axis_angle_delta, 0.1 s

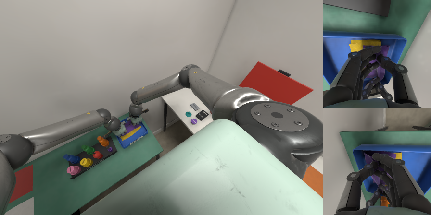R 569 -105 48, 29 9 -95, -96 -4 -29, 0, tips 0 -7 145, 23 -1 145, 0 8 149, -23 -4 145. L 556 8 45, 29 -5 -96, 95 8 29, 0, tips 0 7 145, 23 -1 145, 0 -9 148, -23 0 145. Base. Camera 117 -41 808, 48 -32 -82, -55 -83 0

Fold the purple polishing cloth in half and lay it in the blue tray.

right position: -0.4 -0.1 -0.3; rotation: 0.08 0.98 0.16 1.6; gripper: 0.0; thumb: 0.0 1.0 -0.4; index: 0.0 0.0 0.0; middle: 0.0 -1.1 -0.4; ring: 0.0 0.0 0.0
left position: -0.4 0.0 -0.3; rotation: -0.08 1.00 0.00 1.8; thumb: 0.0 -0.9 -0.4; index: 0.0 0.0 0.0; middle: 0.0 1.0 -0.4; ring: 0.0 -0.1 0.0
base: 0.0 0.0 0.0
